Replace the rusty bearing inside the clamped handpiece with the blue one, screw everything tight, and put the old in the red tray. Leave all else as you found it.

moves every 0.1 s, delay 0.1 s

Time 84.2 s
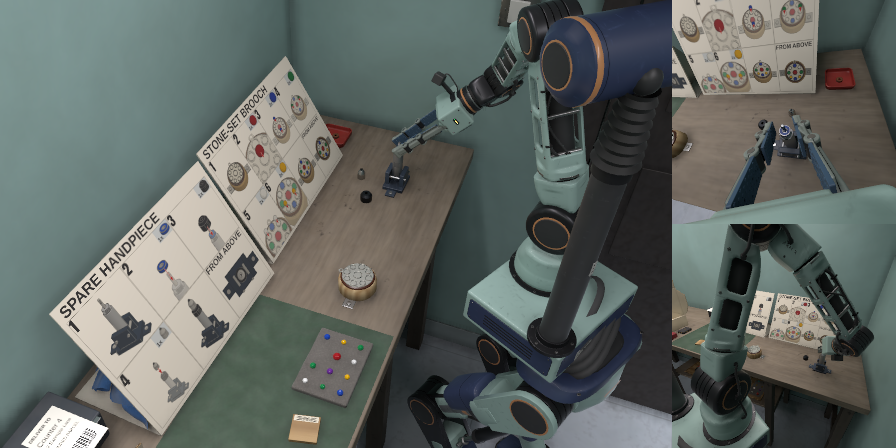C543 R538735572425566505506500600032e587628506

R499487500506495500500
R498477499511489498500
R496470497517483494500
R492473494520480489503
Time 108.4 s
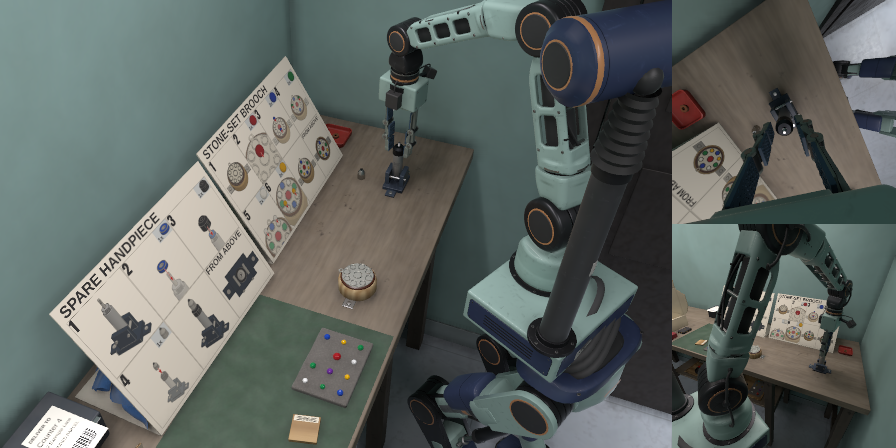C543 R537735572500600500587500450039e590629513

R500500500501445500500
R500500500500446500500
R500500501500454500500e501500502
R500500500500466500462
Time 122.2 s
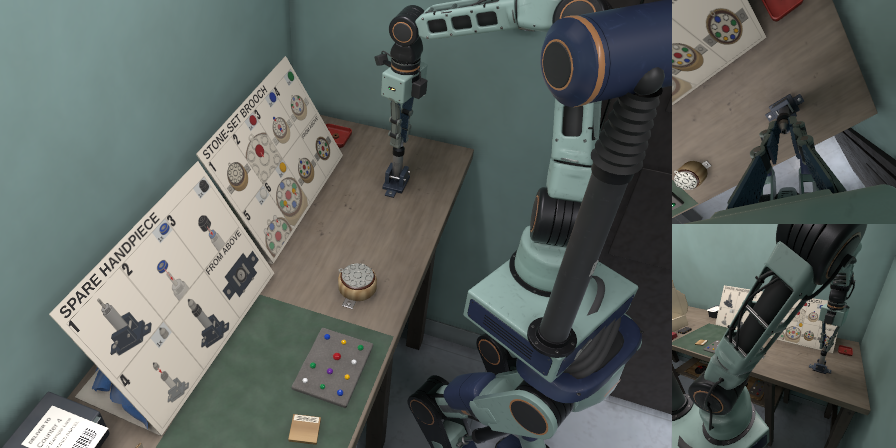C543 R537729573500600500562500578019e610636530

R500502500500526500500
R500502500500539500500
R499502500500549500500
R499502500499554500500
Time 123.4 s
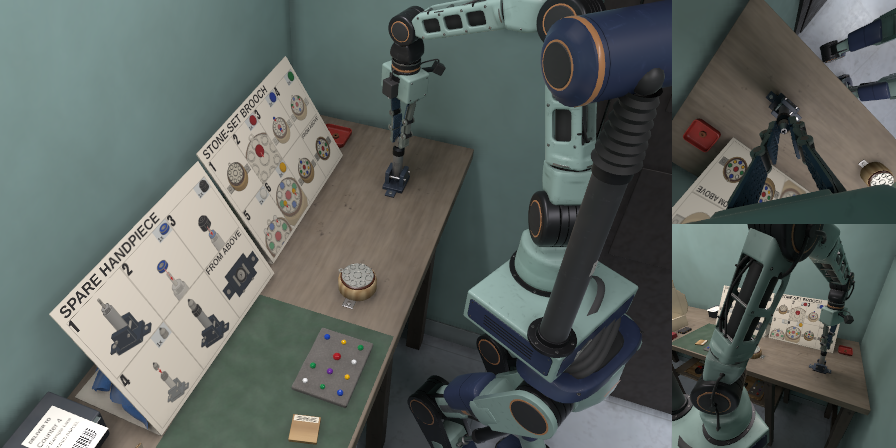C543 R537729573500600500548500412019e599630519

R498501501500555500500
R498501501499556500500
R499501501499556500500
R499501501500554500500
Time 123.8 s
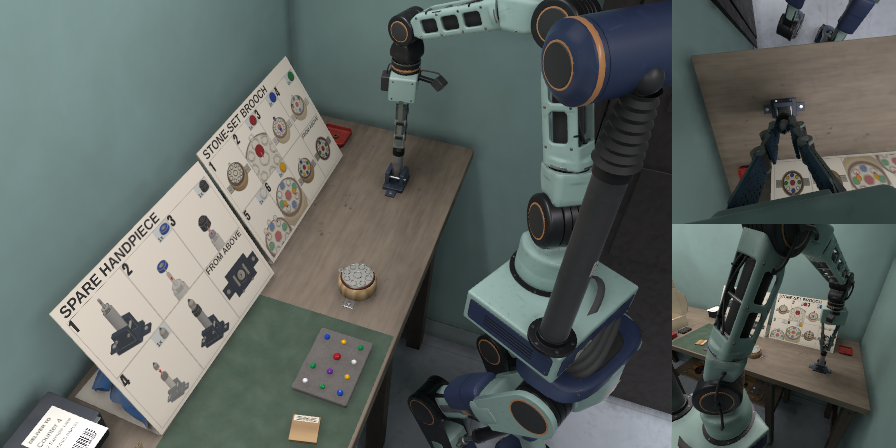C543 R537729572500600500469500405019e596629516

R499501501500555500500e497500498
R499501501500556501500
R499501501500555501500
R499501501500555500500
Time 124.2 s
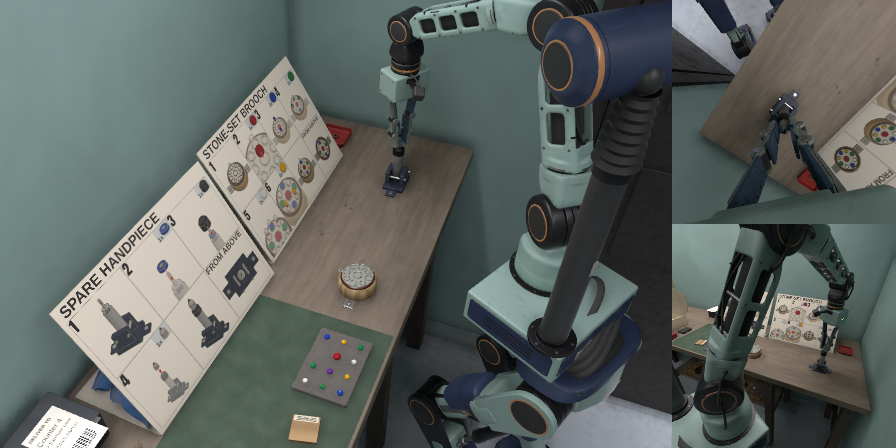C543 R537729572500600500410500457019e594629514

R499501502500555500500
R499501502500556501500
R499501502500556500500
R499501501500555500500
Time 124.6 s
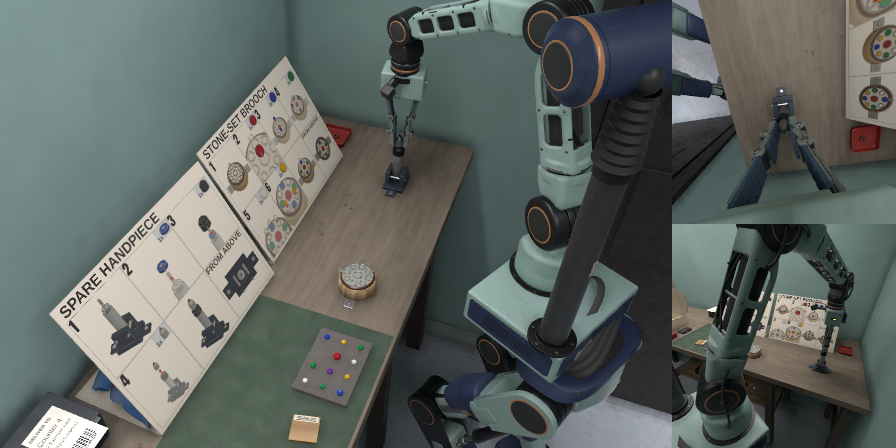C543 R537729572500600500407500537019e592629512

R500500501500555500500
R500500501500554500500
R500500501500554500500
R500500501500554500500
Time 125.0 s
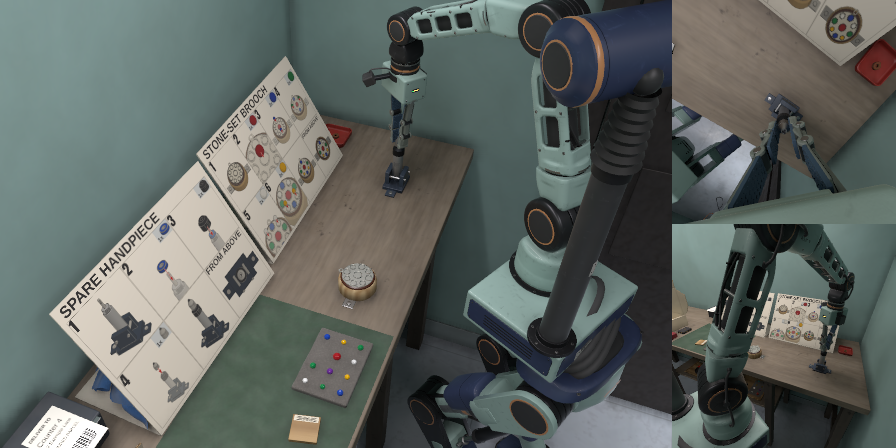C543 R537729572500600500463500593019e590628511

R500500501500555500500e499500499
R500500501500554500500
R500500501500551500500
R500500501500536500500e493500495
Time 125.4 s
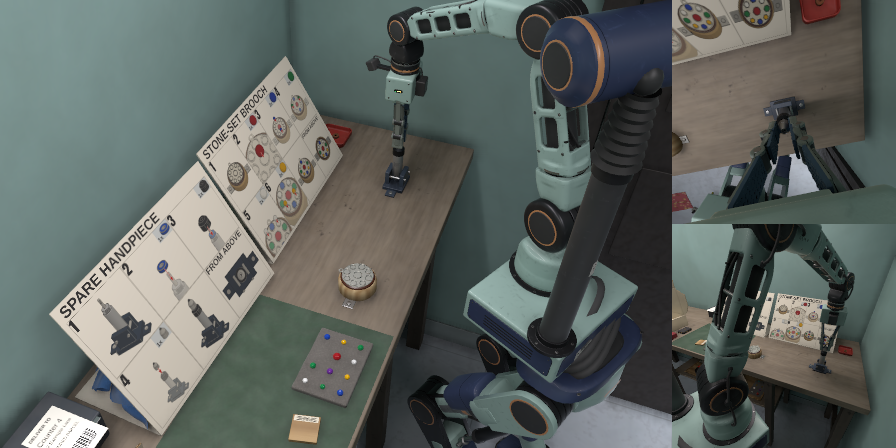C543 R537729572500600500543500590019e589628510

R500501501500521500500e486500490
R500501501500513500500e480501486
R500500501500511500500e477502483
R500500501500510500500e477503483
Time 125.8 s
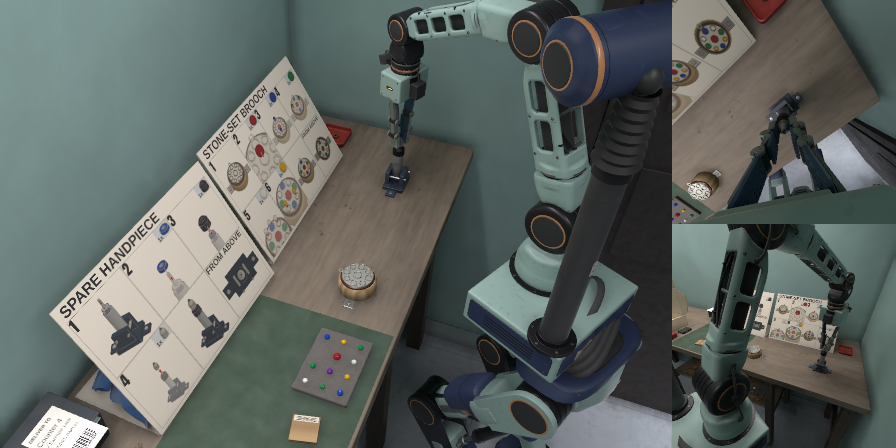C543 R537729572500600500574500567019e584628506

R500500501501506499500
hold
R500499501500501500500
hold
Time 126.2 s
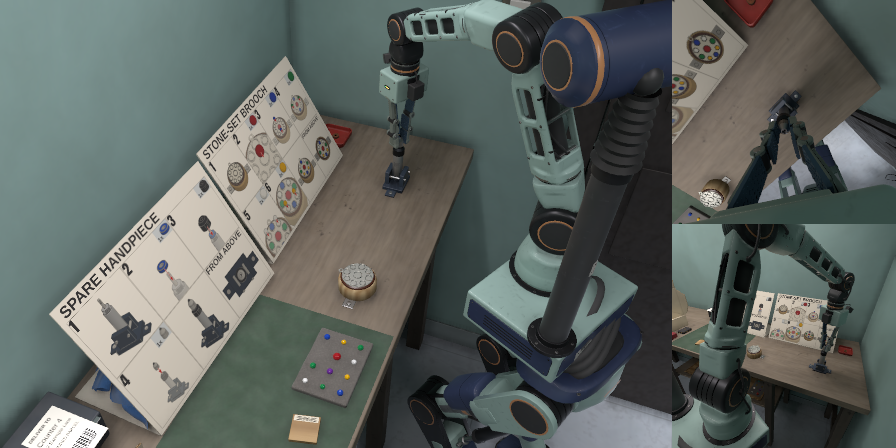C543 R537729572500600500580500559019e578629502

hold
R500500501501499500511
hold
hold
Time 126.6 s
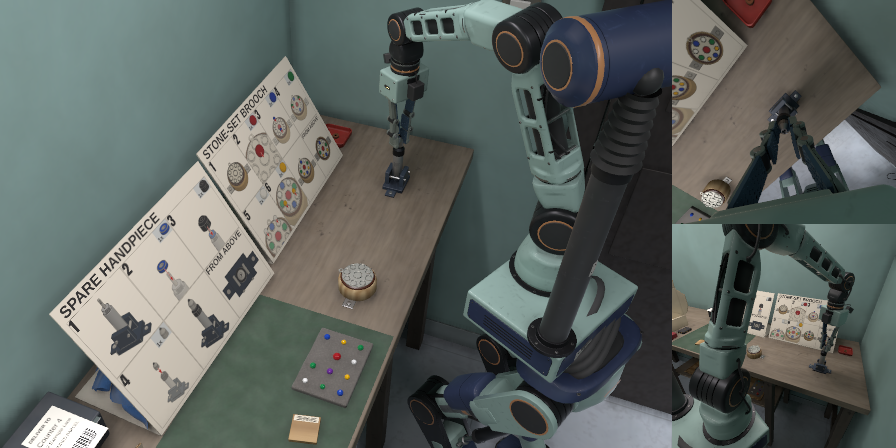C543 R537729573500600500581500559020e578629502

hold
R500500499500498500500
R500500499500489500500
R500500500500477500500
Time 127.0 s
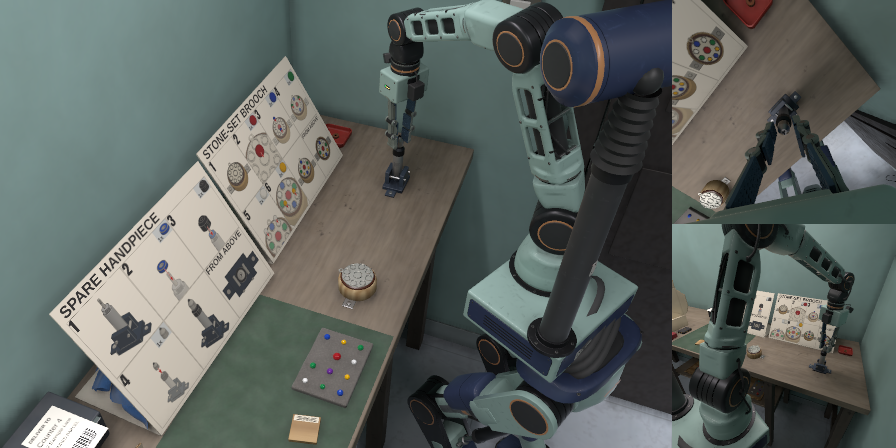C543 R537729573500600500580500560030e578629501

R500500500500462500500
R500500500500450500500
R500500500500445499500
R500500500500444499500
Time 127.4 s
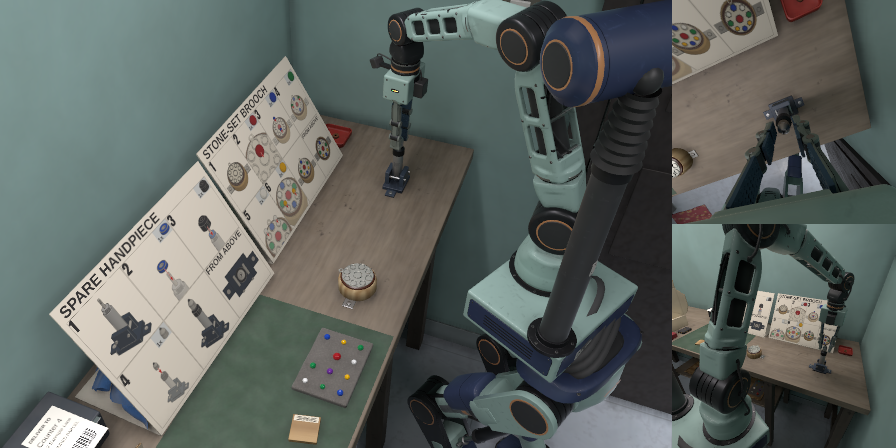C543 R537729573500600500539500592030e580629502

R500500500500445500500
R500500500500445500500
R500500500500444500500
R500500500500445500500
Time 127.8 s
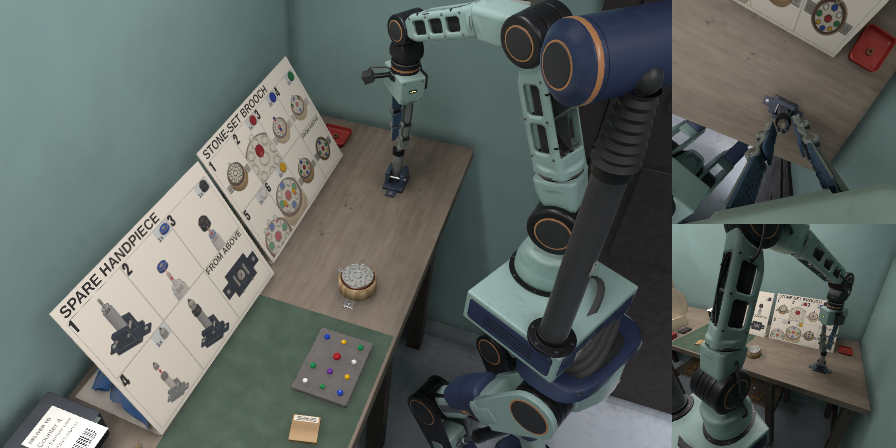C543 R537729573500600500458500591030e582628504

R500500500500444500500
R500500500500444499500
R500500500500444499500
R500500500500444500500
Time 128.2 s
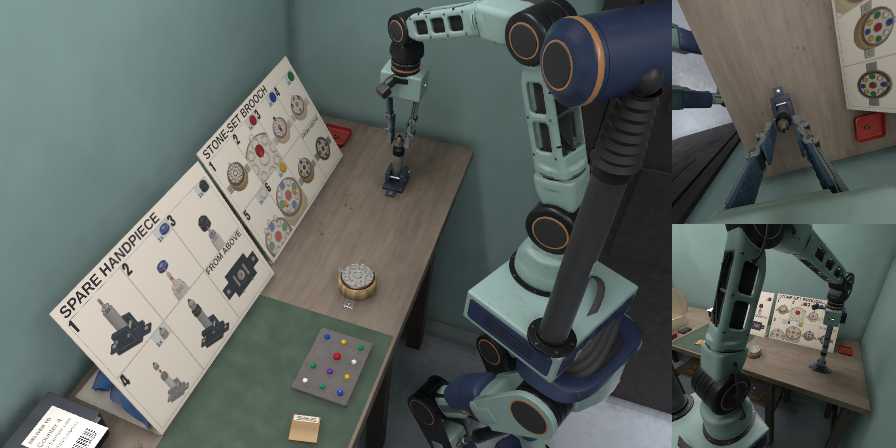C543 R537729573500600500405500530030e584628505

R500500500500445500500
R500500500500445500500
R500500500500444499500
R500500500500444499500
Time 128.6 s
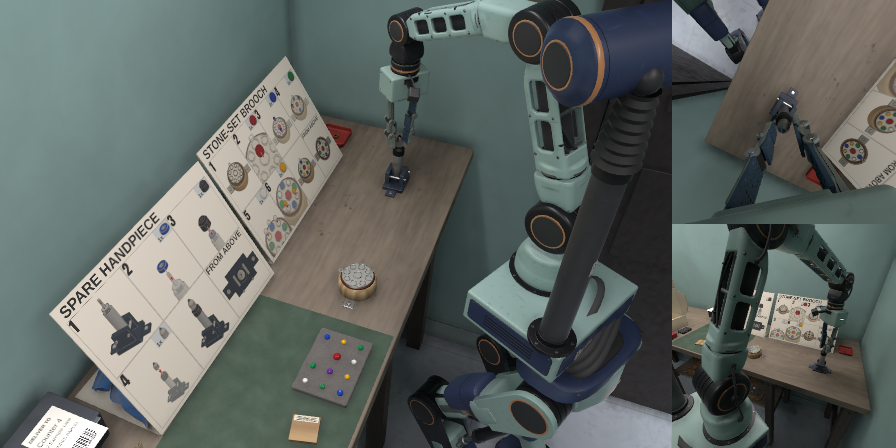C543 R537729573500600500414500449030e585628507

R500500500500445500500
R500500500500445500500
R500500500500444500500
R500500500500444500500
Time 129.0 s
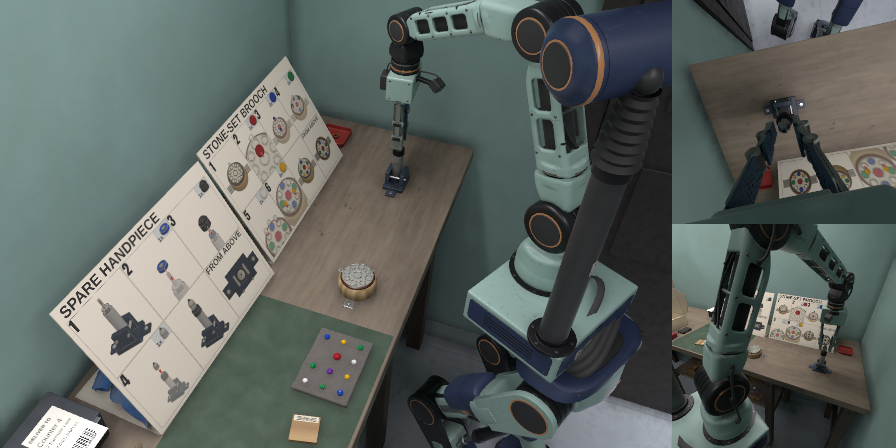C543 R537729573500600500480500402030e587628508

R500500500500444500500
R500500500500444500500
R500500500500445500500
R500500500500444500500e501500500
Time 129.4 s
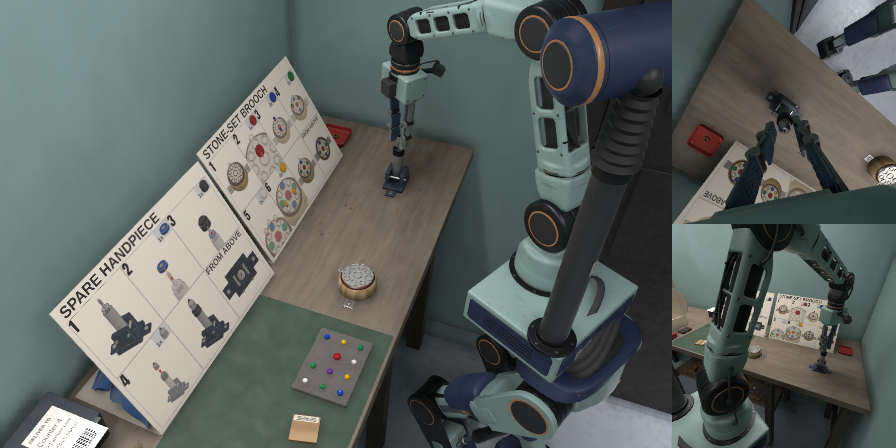C543 R537729573500600500559500419030e589628509

R500500500500445500500
R499500500500445500500
R500500500501445500500
R501500500501446500500
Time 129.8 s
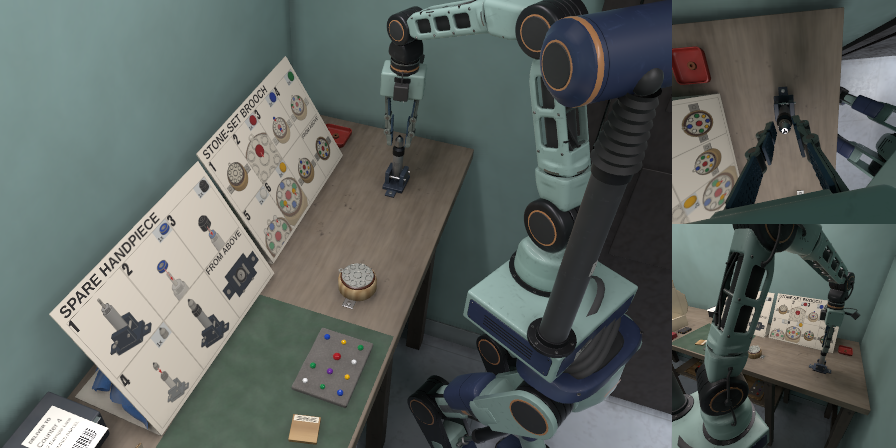C543 R537729573500600500599500490030e589629510

R500500500500459500500
R500500500500475500500
R500501500500482500500e505500504
R500500500500487500470e508501507
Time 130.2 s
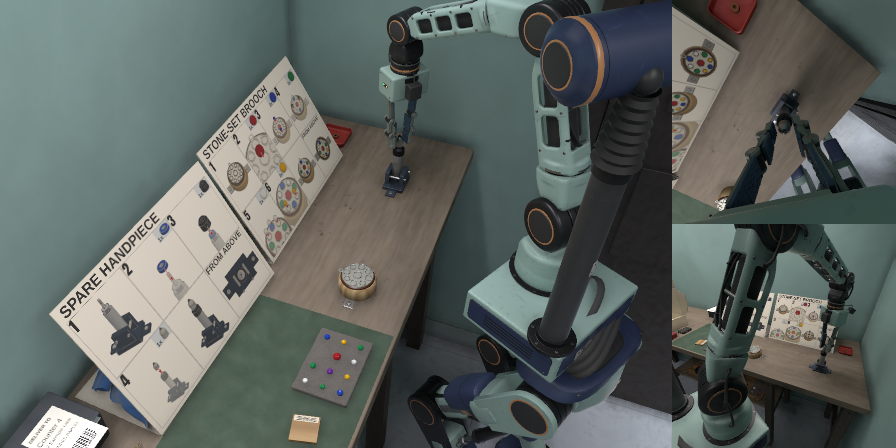C543 R537729573500600500587500549030e591628511

hold
hold
R500500500500500500500
hold
